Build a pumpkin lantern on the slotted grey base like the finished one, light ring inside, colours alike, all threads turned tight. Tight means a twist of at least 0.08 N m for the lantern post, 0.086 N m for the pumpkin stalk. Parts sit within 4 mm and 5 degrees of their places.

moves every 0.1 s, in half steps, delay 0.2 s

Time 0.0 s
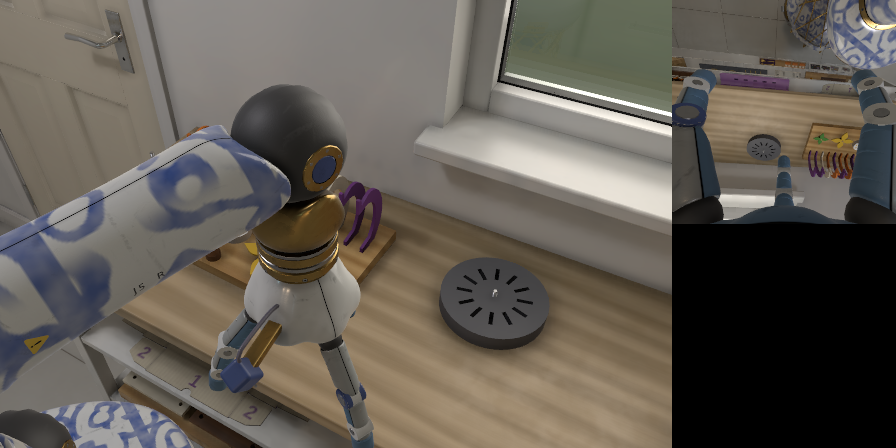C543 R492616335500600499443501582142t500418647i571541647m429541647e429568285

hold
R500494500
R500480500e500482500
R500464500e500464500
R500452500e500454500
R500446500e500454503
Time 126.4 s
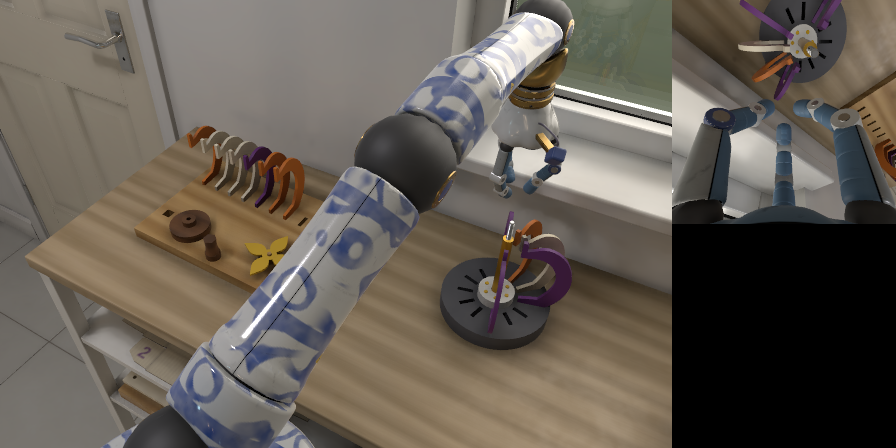C543 R564647438503600500405503531024t500480647i517510647m483510647e515586371

B501508500
B502520500
B503530500
B503532500
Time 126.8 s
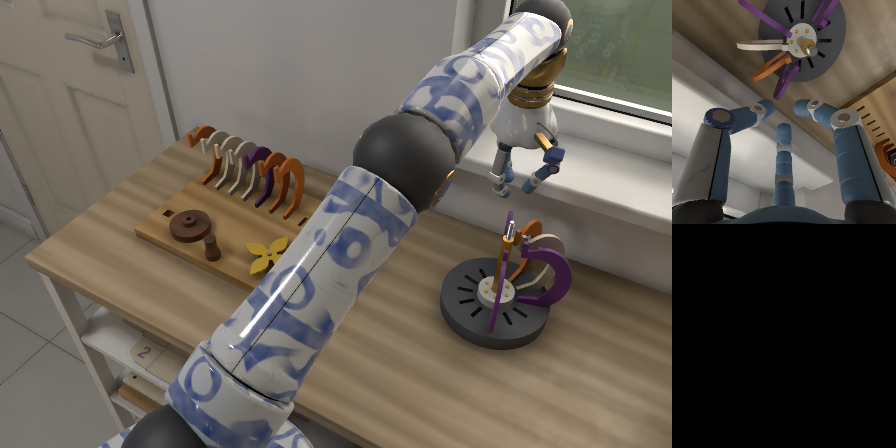C543 R563647439503600500405503531024t500480647i517510647m483510647e514586372

B502523500
hold
hold
hold
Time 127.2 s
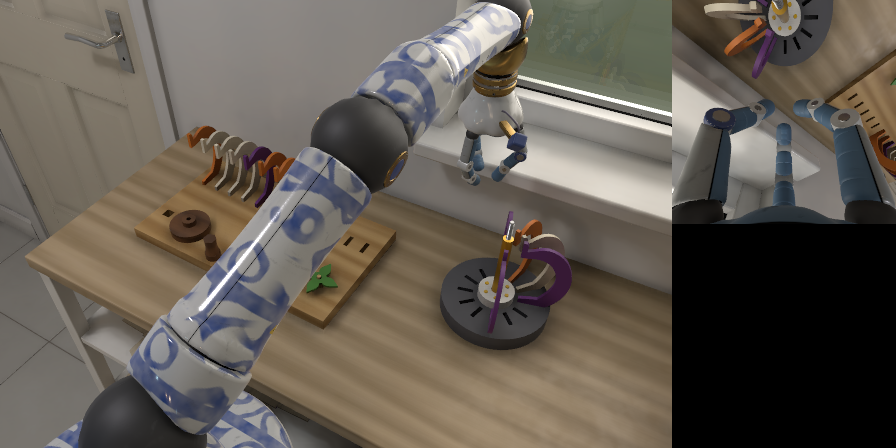C543 R553647446503600500405503531024t500480647i517510647m483510647e505586379

hold
hold
hold
hold
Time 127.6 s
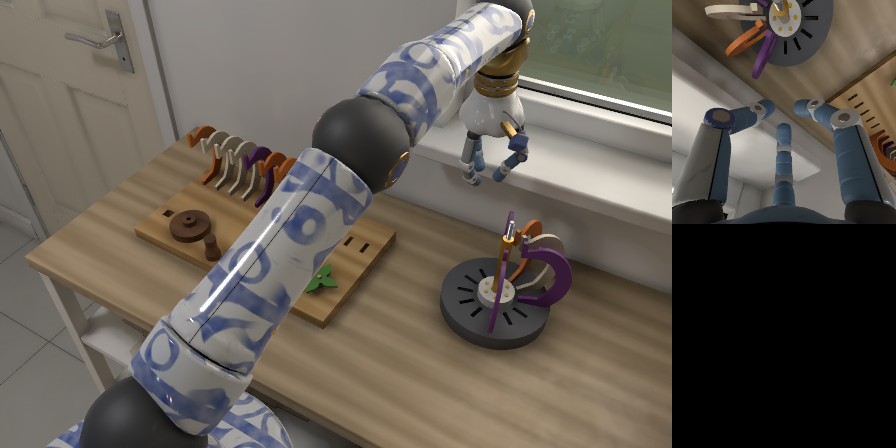C543 R553647446503600500405503531024t500480647i517510647m483510647e505586379

hold
hold
R481502507500502500500
R457504517500504500500
R429506529500506500500
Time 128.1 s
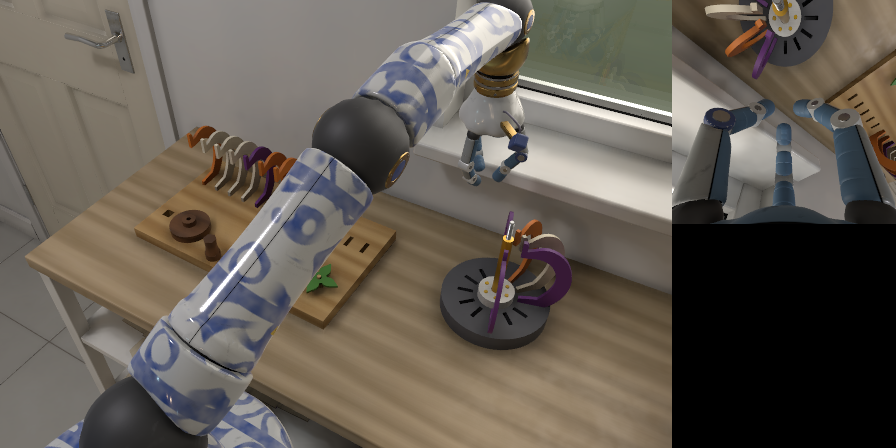C543 R553647446503600500405503531024t500480647i517510647m483510647e505586379

R407508539501508502500
R394510545501510502500
R390510546501510502500
R389510547501510502500
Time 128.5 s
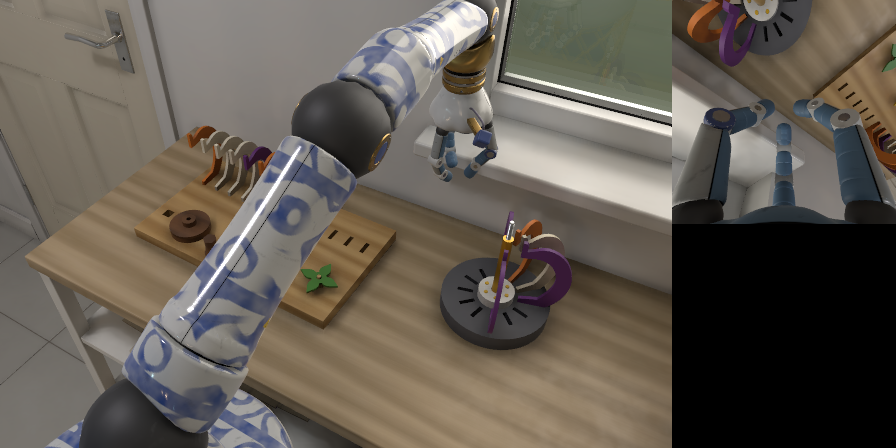C543 R540648451503600500406503535024t500480647i517510647m483510647e499581380

R390512546501508504500
R390512546501508504500
R389510547501510502500
R389510547501510502500
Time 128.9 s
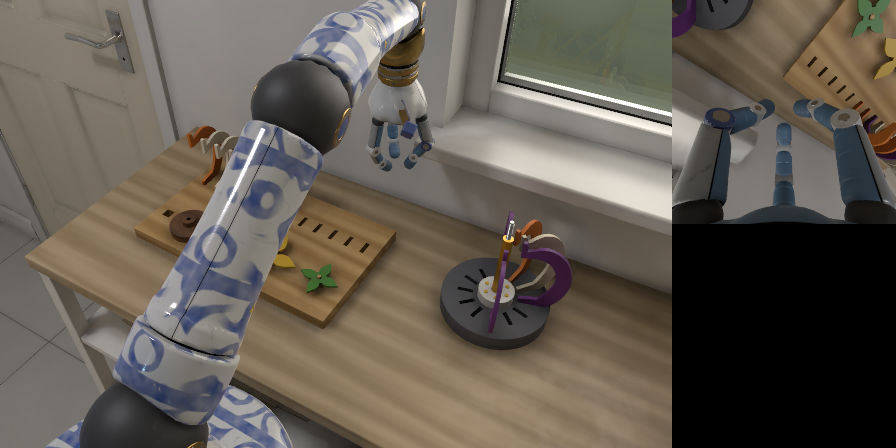C543 R517651460502600500409502541024t500480647i517510647m483510647e489579384

R389510547501510502500
R390512544501510502500
R396510543502508501500
R411510536502506501500
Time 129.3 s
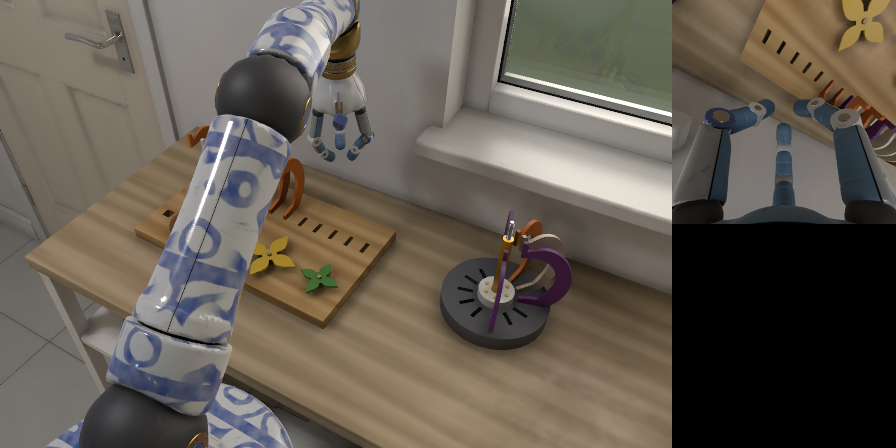C543 R497653469501600499412501547024t500480647i517510647m483510647e479581390

R433508528501506502500
R459516518501504502500
R478522510
R491516505
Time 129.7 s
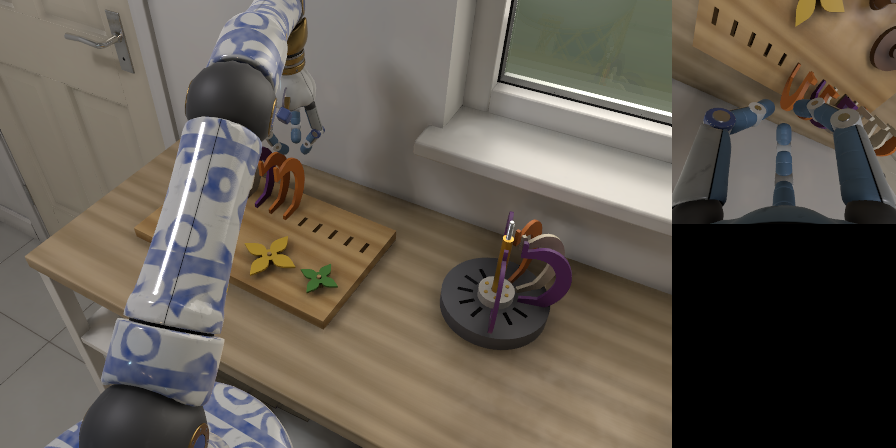C543 R477655477501600500414501552024t500480647i517510647m483510647e470586396

hold
R500500500
hold
R502502499t500504500i497498500m503499500
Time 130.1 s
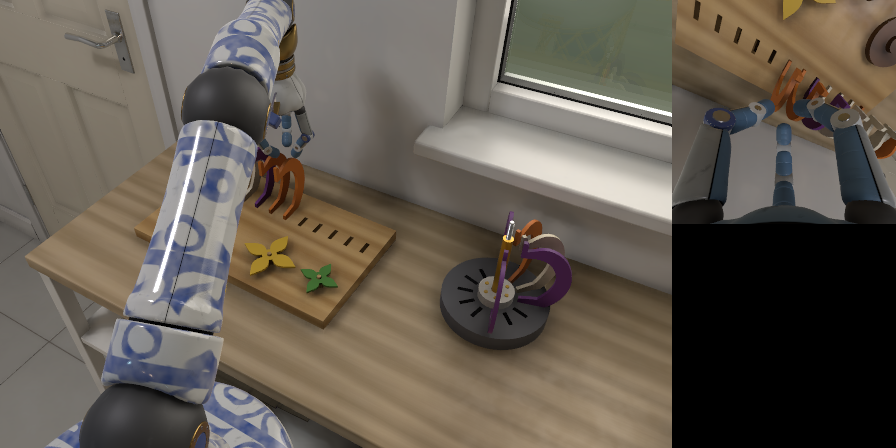C543 R472658479500600500415500553024t500480647i517510647m483510647e469588398

R502514499t500506500i495497500m505497500
R501528498t500506500
R501532498t500506500i495497500m505497500
R500528500t500506500i495497500m505497500
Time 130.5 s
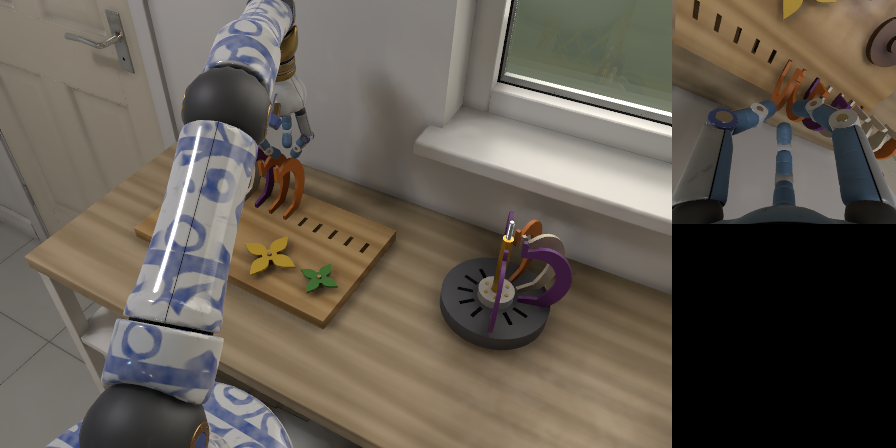C543 R472659479500600500415500553021t500482647i516510647m484509647e469588398

R500518500t500506500i495497500m505497500
Rt500505497i495497497m504497497
Rt500513492i487491491m513491491
R500496500t500520487i479485483m521485483
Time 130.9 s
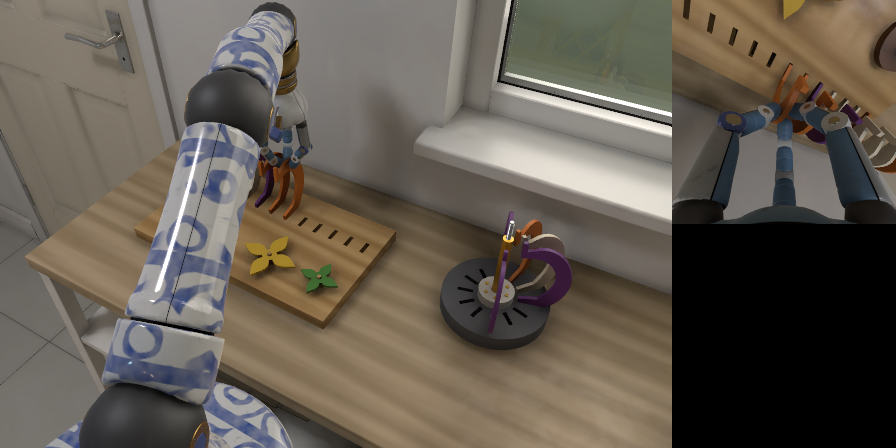C543 R473665478500600500415500553008t500488648i510507648m490507647e470589398

R500478500t500522486i479484482m521484482
R501458498i482485484m518484484
R511454488500506500500i483485485m515484486
R525458478500514500500i480486483m518486484
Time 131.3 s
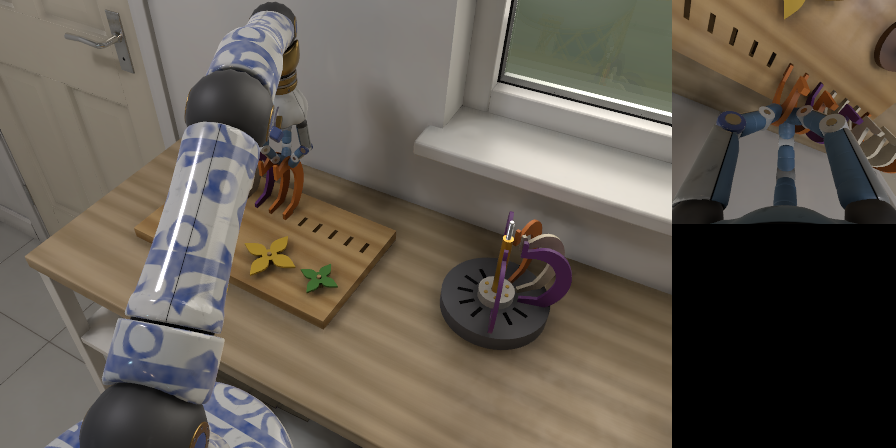C543 R473664478500600500415500553000t500490646i504506644m496506644e470588398

R546462464500526500500
R562462449500536500500t500521487
R579460434500544500500
R589456426498550499500
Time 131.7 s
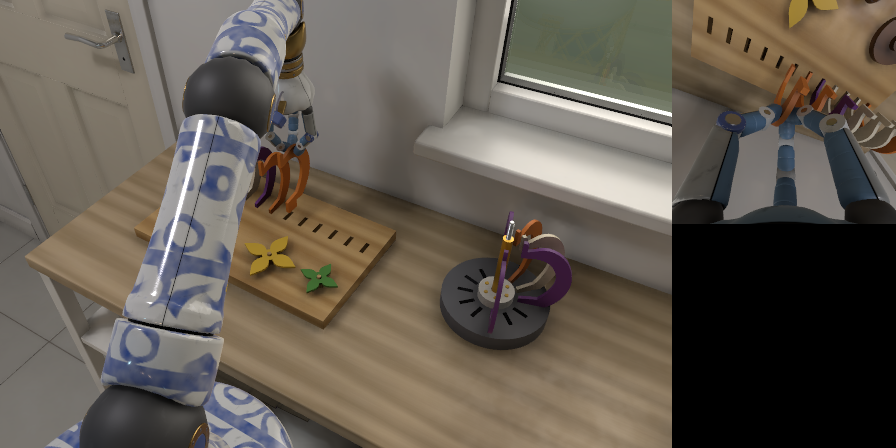C543 R478655474500600500421500561000t500490646i504506644m496506644e471582393

R596454420498554499500
R596454420498554499500
R596454420498554501500
R594452421498554501500
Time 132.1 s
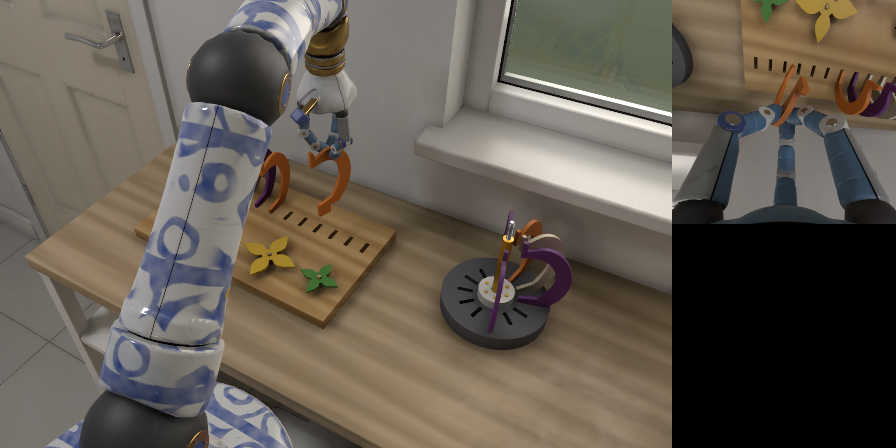C543 R495646460501600500446501584000t500490646i504506644m496506644e477570382

R596454420498554499500
R594454421498554499500
R594454423498554499500
R592454423498552499500
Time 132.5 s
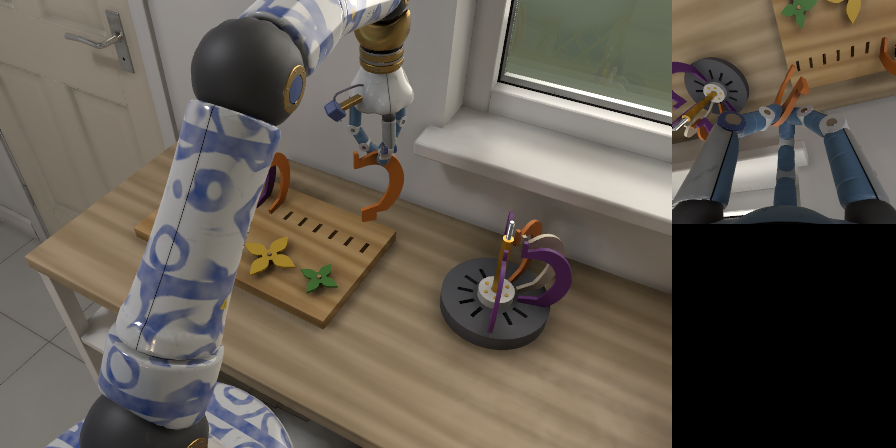C543 R515637444501600498482502598000t500490646i504506644m496506643e481562371

R594454421498554499500
R596454420498554501500
R594454421498554501500
R594458423498552501500
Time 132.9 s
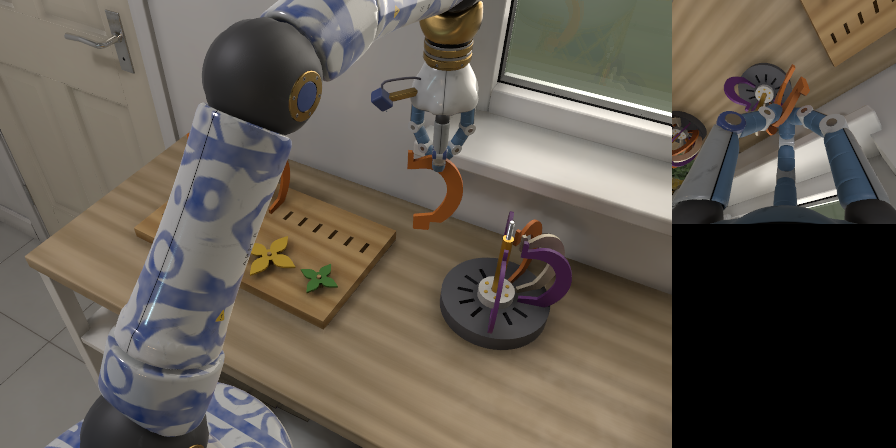C543 R532629430501600497516503599000t500490646i504506644m496506643e485560365

R590470430498550499500
R588488437498546499500
R577526455498538501500
R565564473498528501500
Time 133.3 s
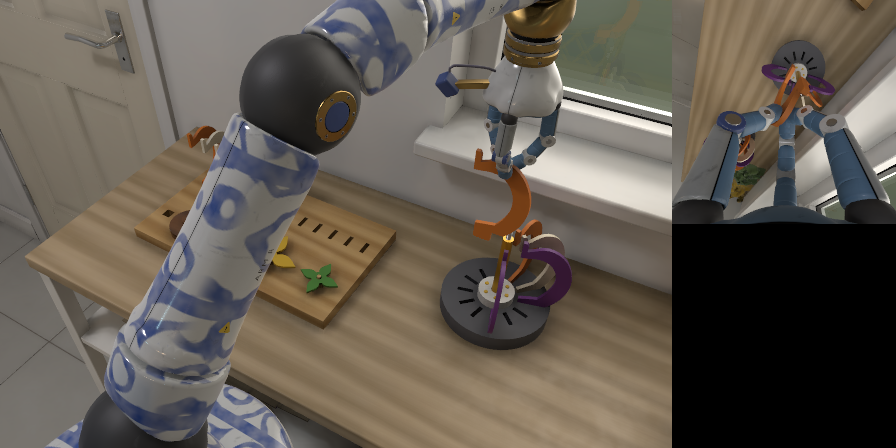C543 R552619414499600496552504585000t500490646i504506644m496506643e494562362

R548594494498516499500
R532606511499506498500
R524614518
R520612519
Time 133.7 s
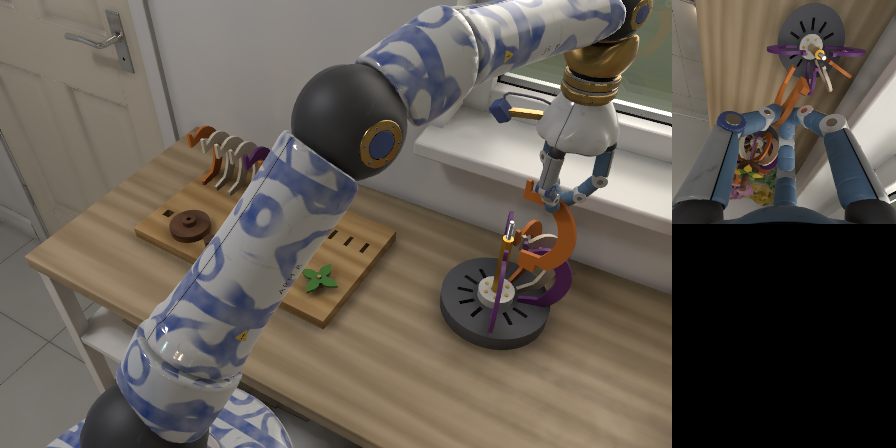C543 R568630406497600494572506569000t500490646i505506644m496506643e503569363

R515594515
R507566510
R501532504
hold
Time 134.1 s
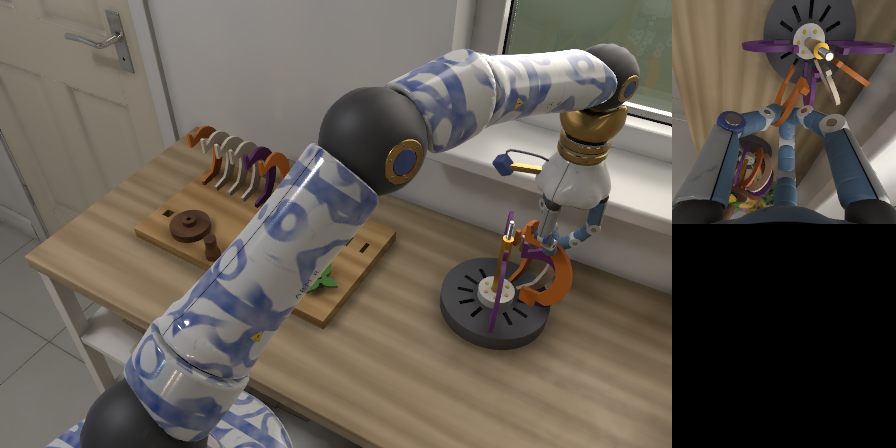C543 R572652409497600494573506568000t500490646i504506644m496506643e507577367

hold
hold
hold
R500500500
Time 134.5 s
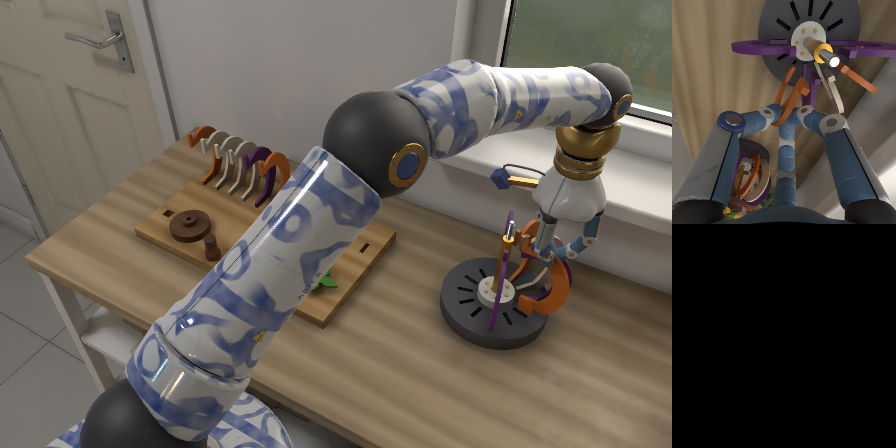C543 R573656410498600495573505569000t500490646i505506644m496506643e508578368

R499504502500502500500
R495506506
R493508506500502500500
R495508506500502500500
R497508503
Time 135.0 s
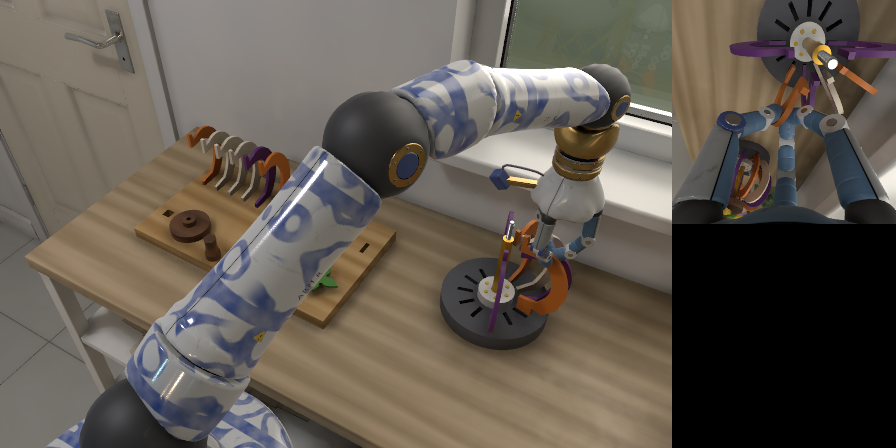C543 R572657410498600495573505568000t500490646i504506644m496506643e508578368

R499510502
R500510500
R500510500
R501510498
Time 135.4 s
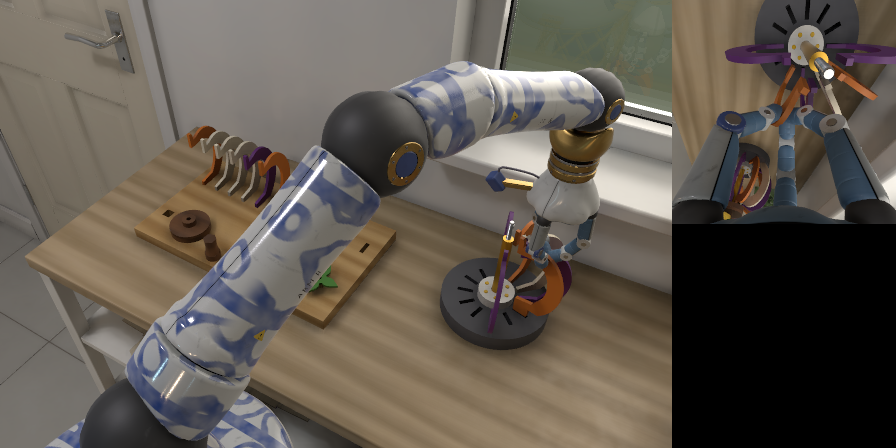C543 R571659411498600495574505567000t500490646i505506644m496506643e508579369

R501510498502500501500
R503510497
R503510497503500503500
R503510497
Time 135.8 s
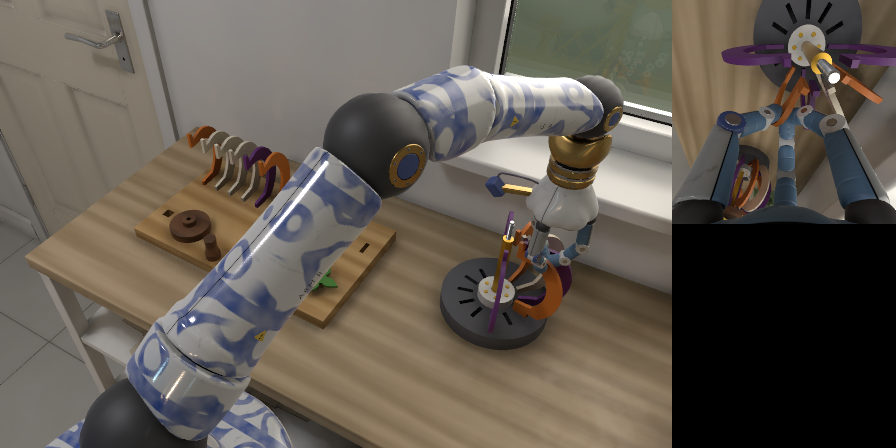C543 R572661411497600495574505567000t500490646i504506644m496506643e508579369

R503510497503502503500t500520488
hold
hold
hold
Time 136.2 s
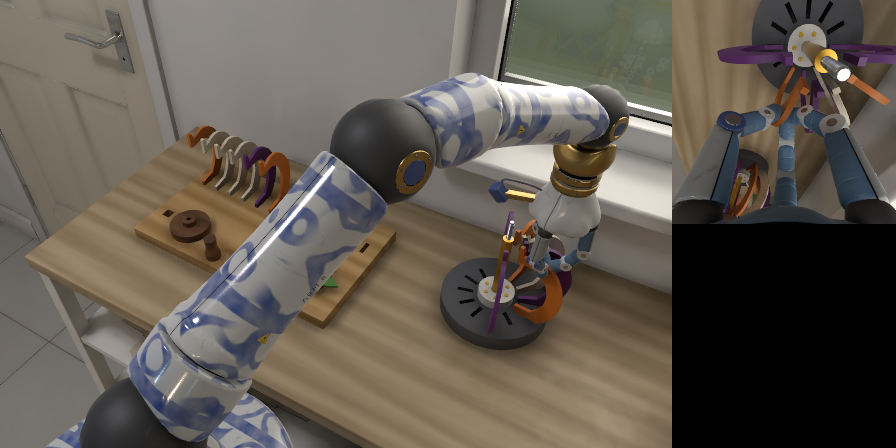C543 R572664410495600497574506567000t500490646i504506644m496506643e510580368

Rt500511494i489492492m510492493
Rt500501500i500500501m500500501
Rt500499500i501500500m499500500
Rt500499500i501501500m499501500
Rt500498499i502501499m498501499
Rt500498499i502501499m498501499
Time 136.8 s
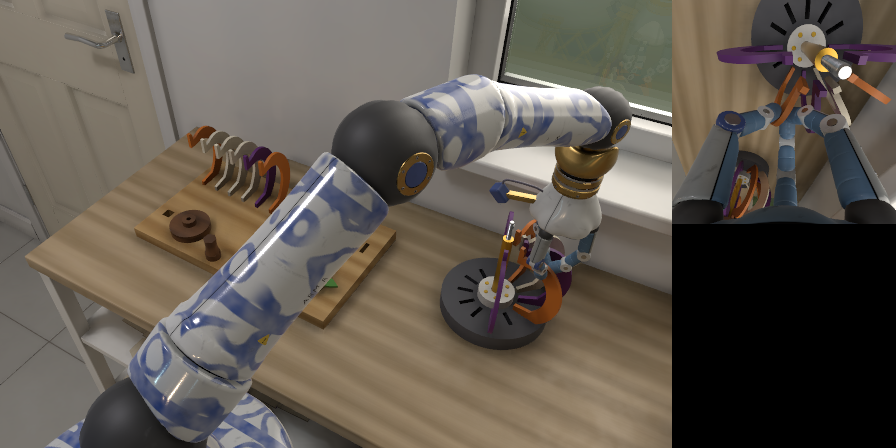C543 R572664410495600497574506567003t500488647i505507645m496507644e510580368

R500496500t500492500i508503501m492503501
R500488500t500493500i508502501m491502502
R500472500i508502501m492502502
R499456498i505501501m495501502
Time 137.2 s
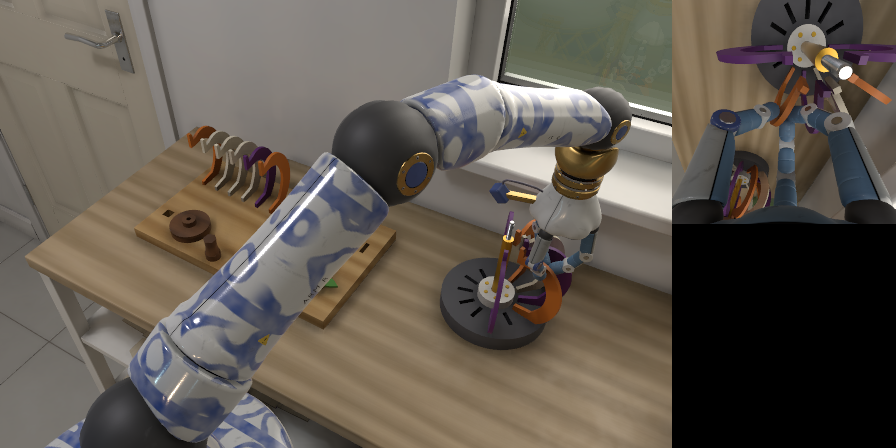C543 R572664410495600497574506567011t500484646i509508645m492509644e510580368

R499436498m497500501
R500422500m498500501
R498430501
R498452501
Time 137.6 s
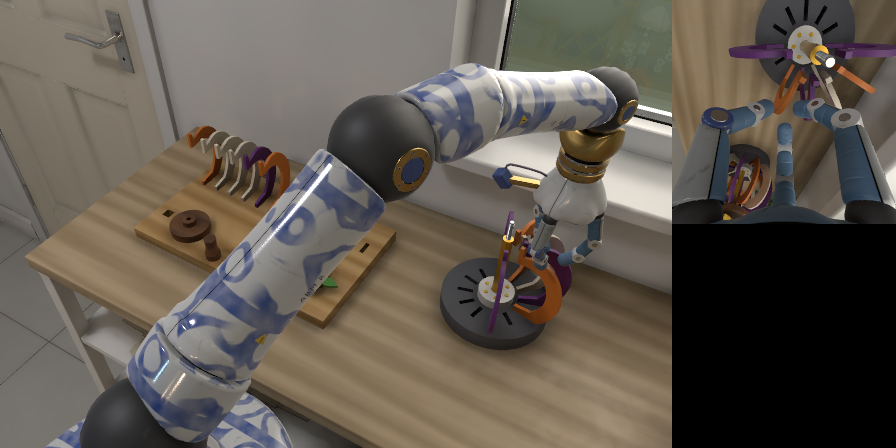C543 R572657410495600497574506567023t500479646i517510646m484510646e509578367

R500474500m499500500
hold
hold
hold
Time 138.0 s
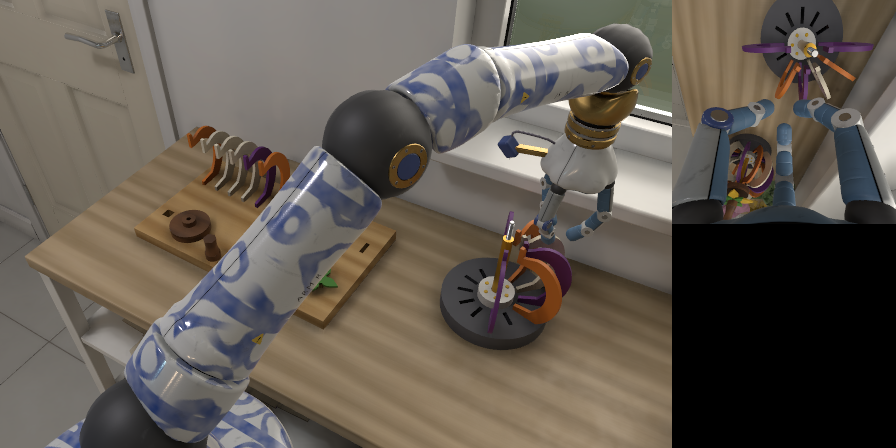C543 R572644410495600497574505567024t500479646i517510646m483510647e508577366

hold
B500506500
B500516500
B500529500
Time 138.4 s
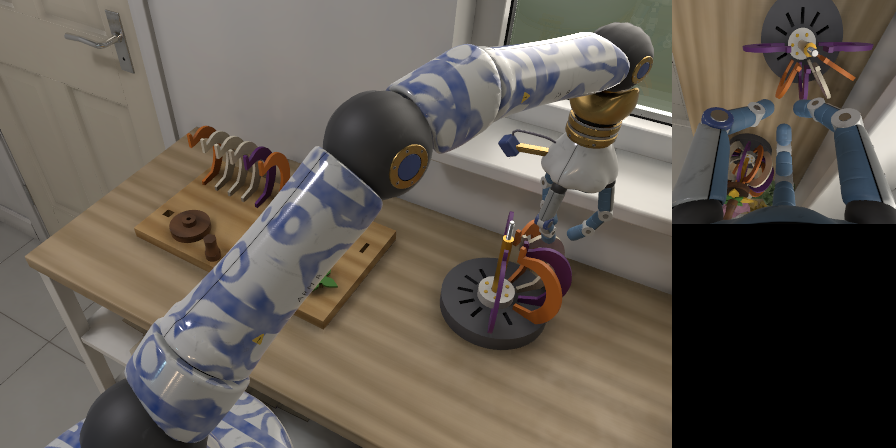C543 R572644410495600497574506567025t500479646i517510646m482510647e508577366

B500540500
B500547500
B499550499
B499548499
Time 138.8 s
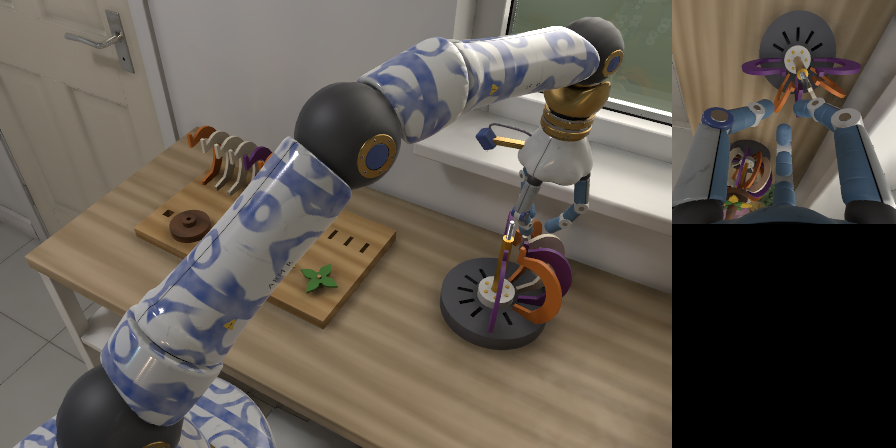C543 R564644415495600497574506567025t500479646i517510646m482510647e499577371

B500543500
B500533500
B500522500
B500510500
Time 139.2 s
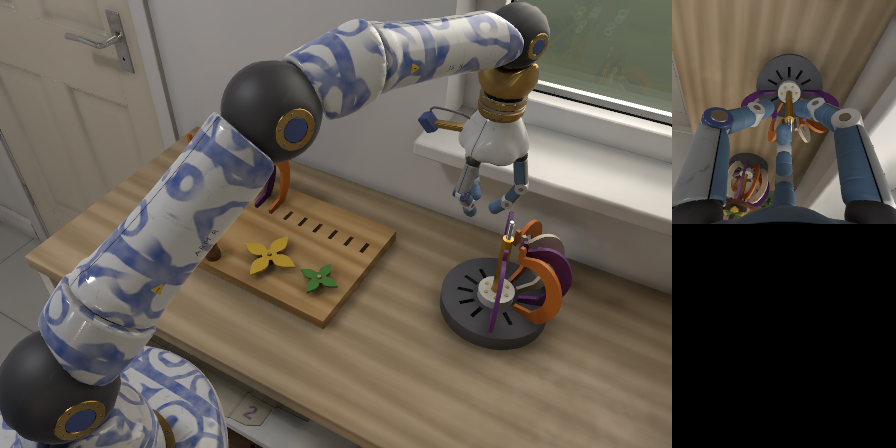C543 R548644424495600497574506567025t500479646i517510646m482510647e482577381

hold
hold
hold
hold
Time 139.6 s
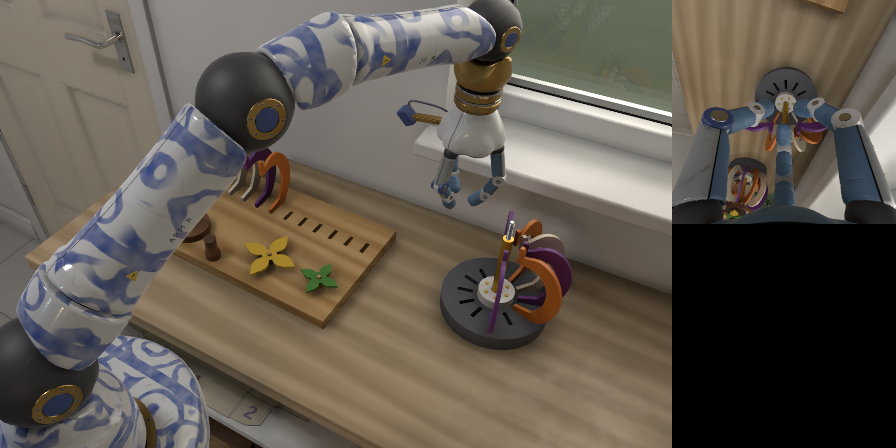C543 R541644428495600497574506567025t500479646i517510646m482510647e477577384

hold
hold
R481502514500486500500
R459506531500472500500
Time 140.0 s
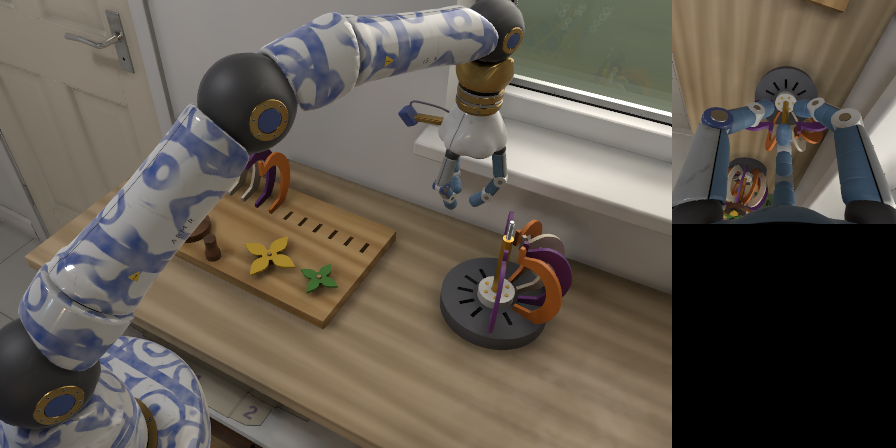C543 R542644428495600497574506567025t500479646i517510646m482510647e477577384

R431510549499454498500
R414512562501440498500
R402512572501432498500
R397514576502428499500
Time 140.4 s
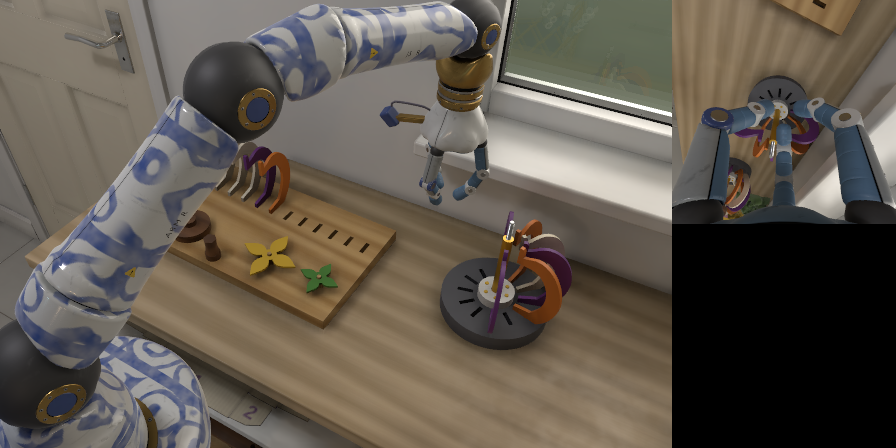C543 R536645432495600497565505576025t500479646i517510646m482510647e473574386

R397516576500428500500
R398516573502428499500
R397516576502428499500
R395514576502428499500
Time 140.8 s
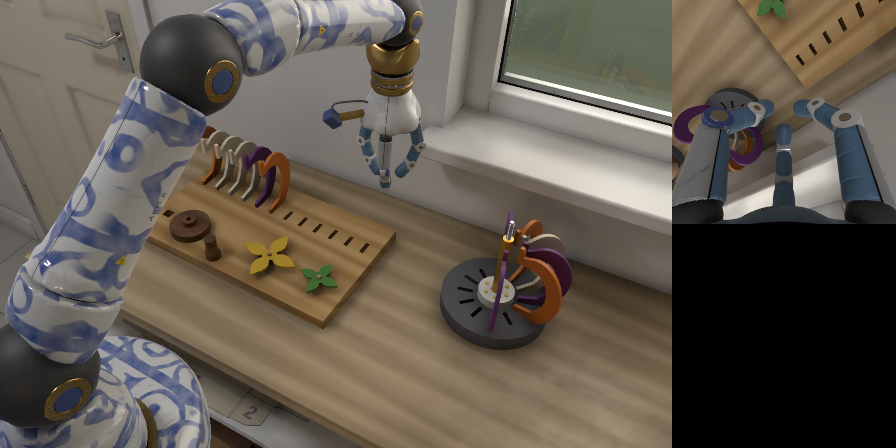C543 R513648449499600496515504599025t500479646i517510646m482510647e463569389

R395514576502428501500
R397514576502428501500
R398516573502430501500
R400516573502432499500
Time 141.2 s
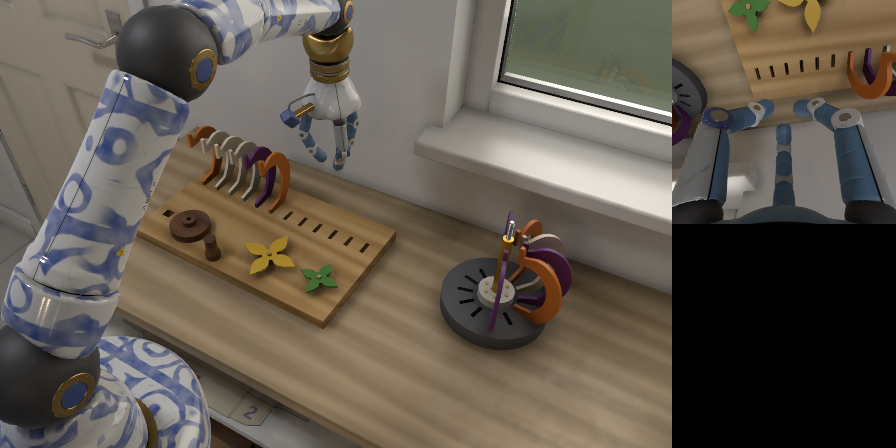C543 R491651464500600498463502593025t500479646i517510646m482510647e457569394

R414514562502440499500
R435512548501454502500
R458518529501470502500
R478522517502484501500
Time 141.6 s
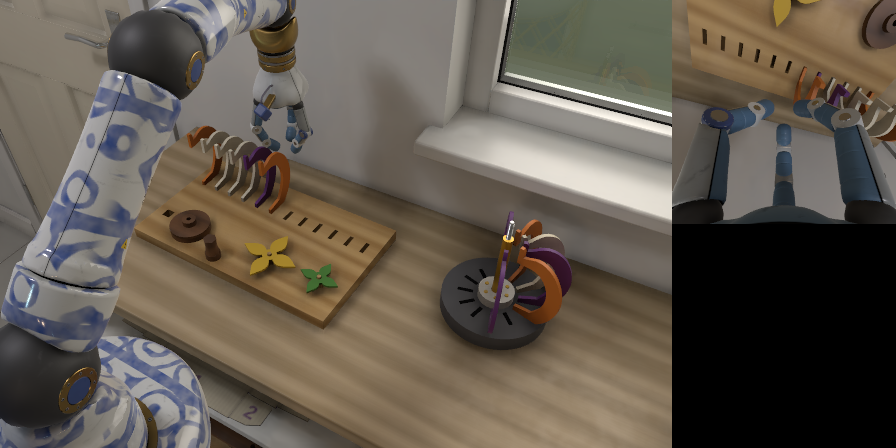C543 R471654479501600499424501565025t500479646i517510646m482510647e452574402

R490516507502494499500
hold
R502500499500500500500
hold
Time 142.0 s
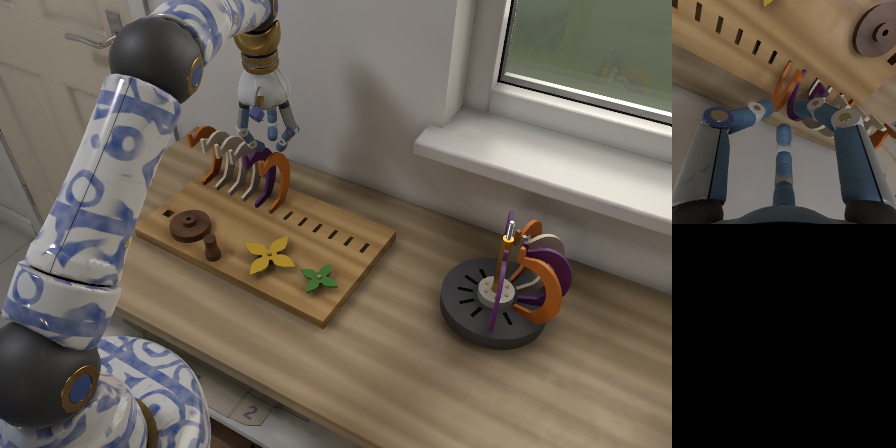C543 R465658483500600500415500553025t500479646i517510646m482510647e450577405

R501502498t500502500i498499500m503499500
R500516500t500505500i496497500m504498500
R500528500m504498500
R501532502t500505500i496497500m504497500
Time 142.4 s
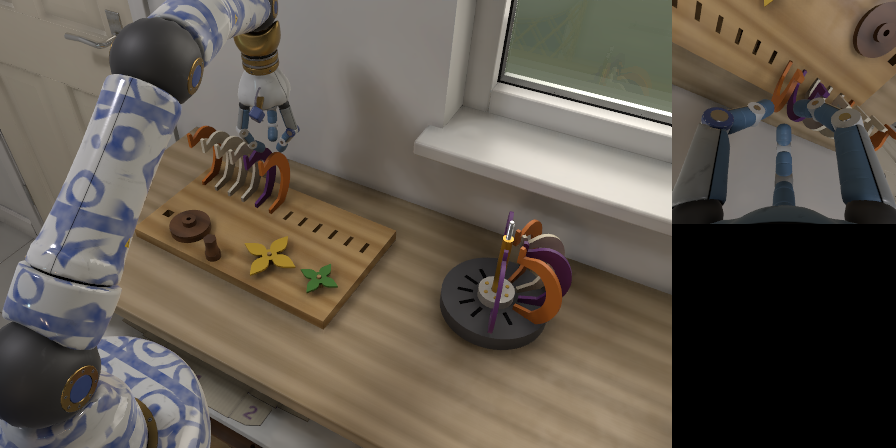C543 R465658483500600500415500553024t500480646i517510646m483510647e450577405

R500526500t500505500i496498500m504497500
R500516500t500505500i496498500m505497500
R502506499t500505500i496498500m505497500
Rt500499500i496497500m500500499
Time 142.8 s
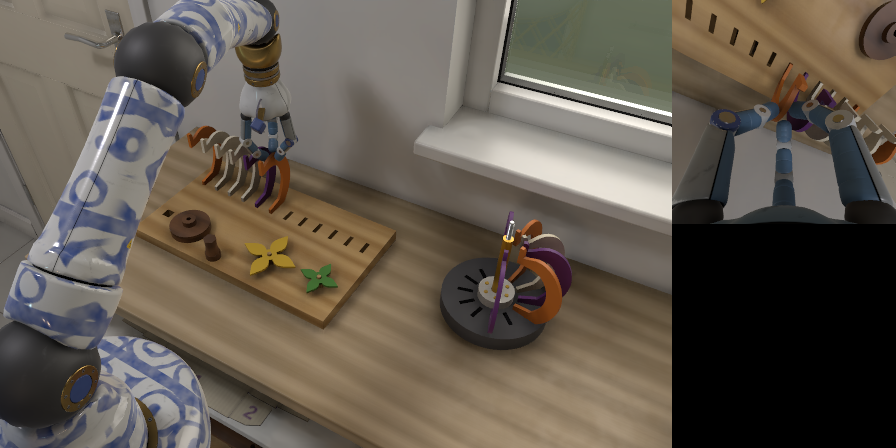C543 R465664483500600500415500553013t500486646i512507647m487507647e451579406

R500496500i495497499m499500499
R500478500i495496499
R501460498t500507497i496496497m506496497
R511458488500512500500t500516493i488492491m516490491
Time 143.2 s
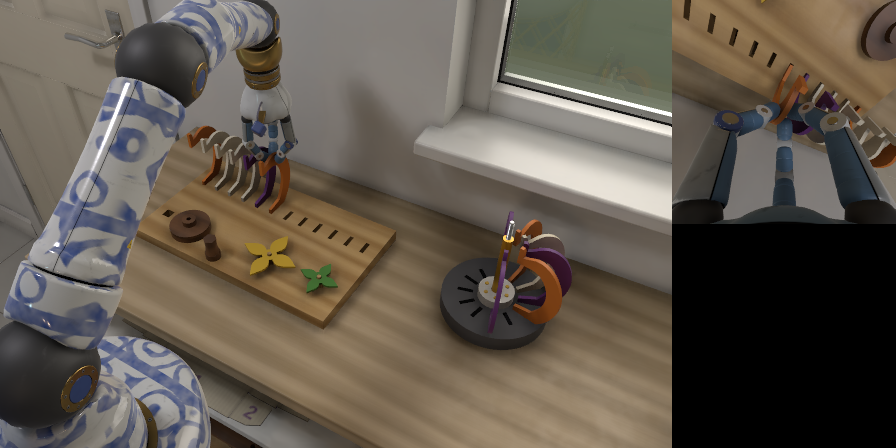C543 R465665483500600500415500553009t500486647i509506647m490507647e451579406

R521468479500528500500t500522488i480487484m523486484
R536482467500550500500t500522487i478485482m522486483
R550490456500566500500m520486484
R563494444500578500500i480485483m520486484
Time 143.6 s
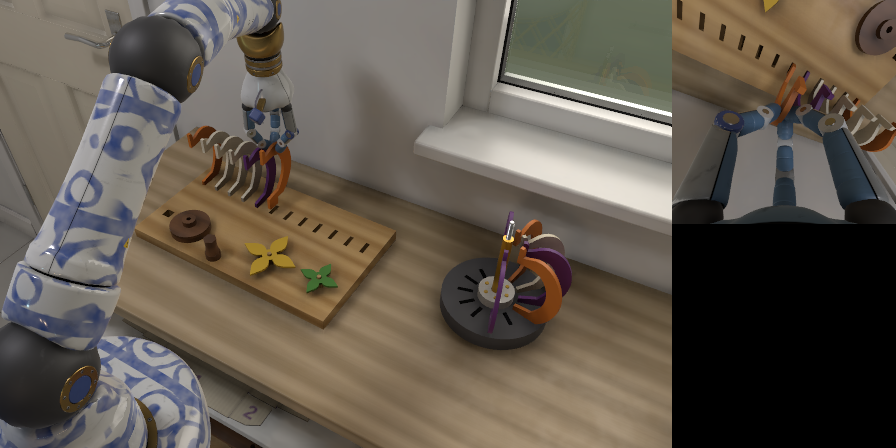C543 R468658481500600500420500560002t500488646i505505645m494505645e451575404

R568496439500586500500i478485482
R569494436500590500500
R571494436498592501500
R570496438498590501500m520486483
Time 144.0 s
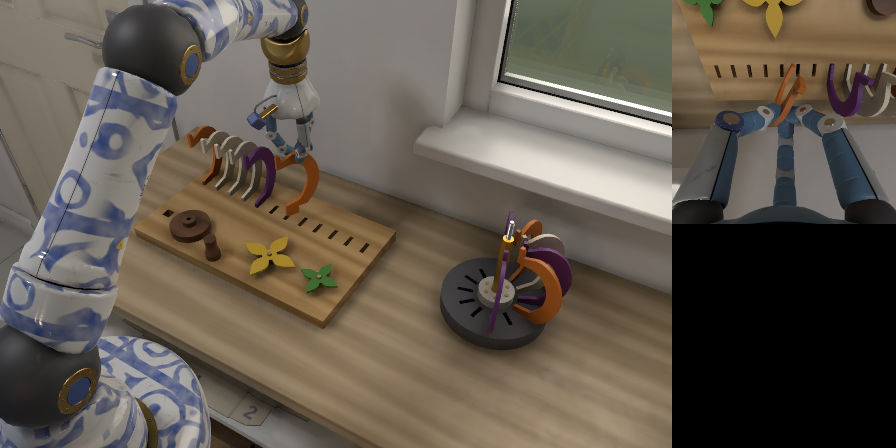C543 R479656471501600500462501593001t500489646i505505645m496505644e452570397

R572496438498592501500
R569494436498590499500
R569494436499590498500
R569494436500592500500
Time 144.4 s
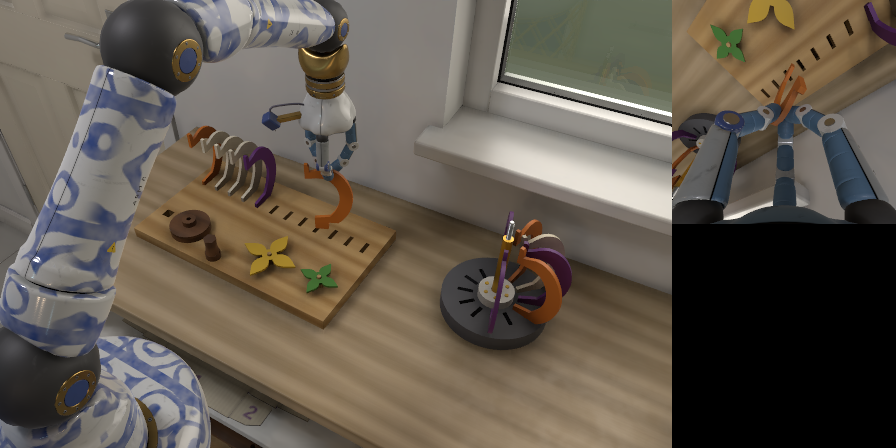C543 R494656458500600498527502596001t500489646i505505645m495505644e455567393

R572496438498590501500
R572496438498592501500
R569496436498590501500
R569494436500590500500
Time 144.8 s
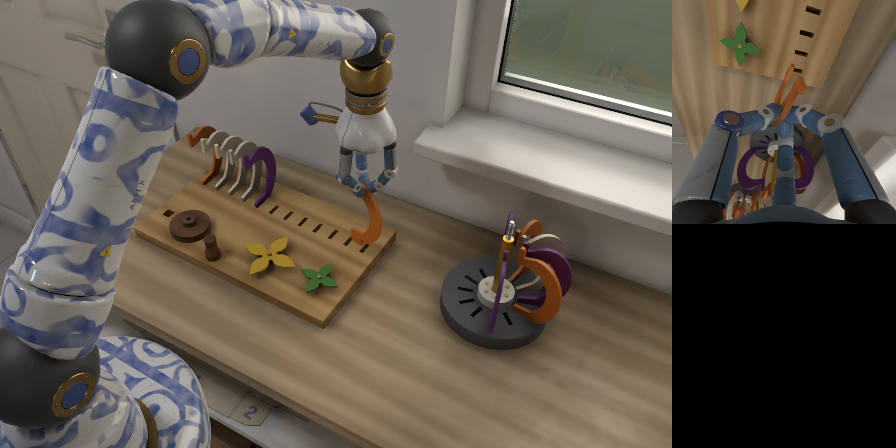C543 R507654446499600497575503566001t500489646i505505645m495505644e457566389

R571494436500590500500
R571494436500590500500
R570496434500592500500
R572496433501590502500
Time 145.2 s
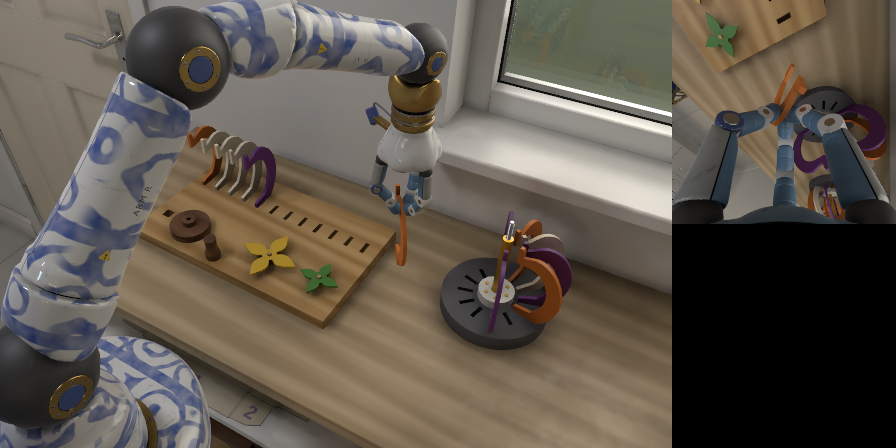C543 R523654432496600498600504498001t500489646i505505645m495505644e462567387

R572496433501584502500
R571498436500560500500
R561502445499532498500
R541514461
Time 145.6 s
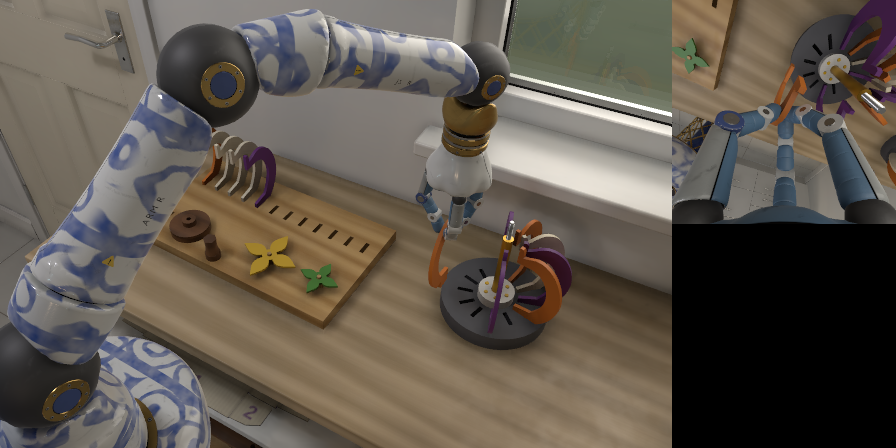C543 R538653418494600500579505438001t500489646i505505645m495505644e470571385

R523524479
R508518493500500500500
hold
R500500500
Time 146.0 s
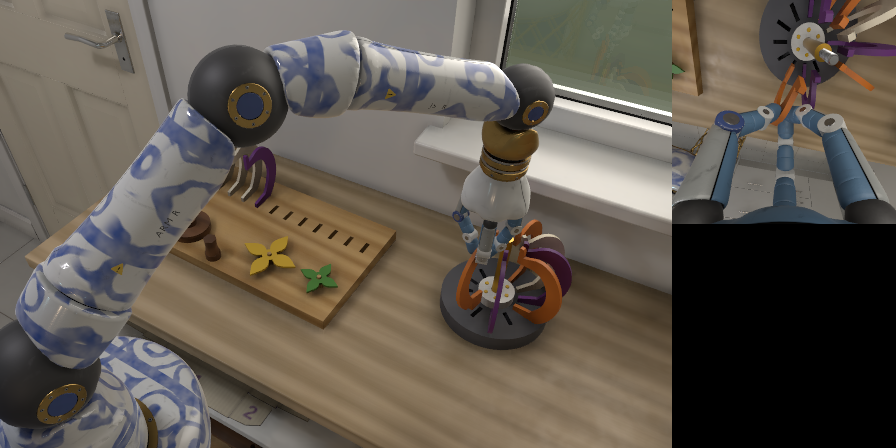C543 R548655410495600501569504428001t500489646i505505645m495505644e476575383

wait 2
R500502500
R501504502500504500500
R504508505500506500500
R504508505500506500500
